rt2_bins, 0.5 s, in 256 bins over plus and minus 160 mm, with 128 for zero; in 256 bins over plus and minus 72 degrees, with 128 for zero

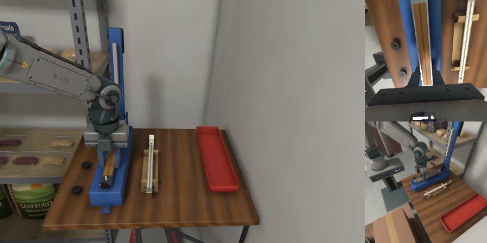R 513 265 76, -1 0 -100, 100 -2 -1, 29. Base. Camera 636 -307 575, 12 84 -53, 99 -10 7

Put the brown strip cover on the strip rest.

0 128 128 142 128 128 128 210 128 128 128
